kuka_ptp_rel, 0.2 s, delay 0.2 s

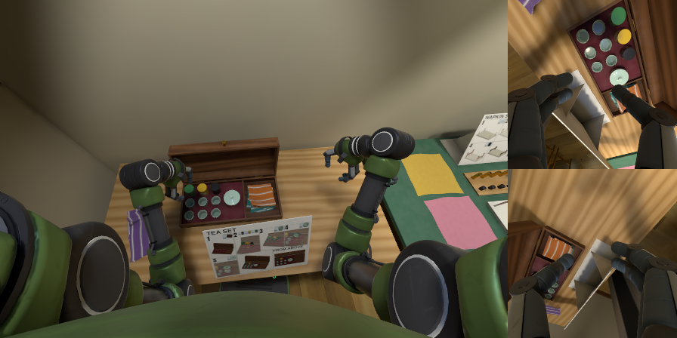R joints 17 6 128 37 -108 139, 467 -271 403, 0 0 -100, -71 -70 0, 49, tips 0 -33 145, 12 33 147, -12 33 147. L joints 19 -12 136 26 -92 147, 395 276 345, 0 -1 -100, 92 -38 0, 51, tips 0 35 145, 12 -33 146, -12 -34 147. Torso joints 841. Base. Head 3 60. Camera 99 3 1030, 50 3 -87, 5 -100 0

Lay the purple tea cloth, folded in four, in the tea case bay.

L: PTP_REL {A1 6.68, A2 0.56, A3 -3.28, A4 0.75, A5 1.88, A6 -2.24}
